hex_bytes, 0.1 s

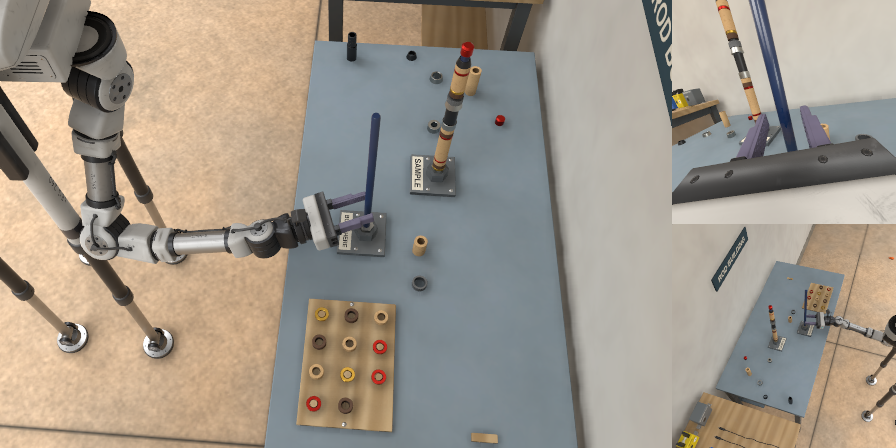R 61 1145 691, 96 -16 25, 25 0 -97, 45. Base. Camera 1267, 0 87 49, 100 0 0

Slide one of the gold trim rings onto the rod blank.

88980577A84476B80697C800800800
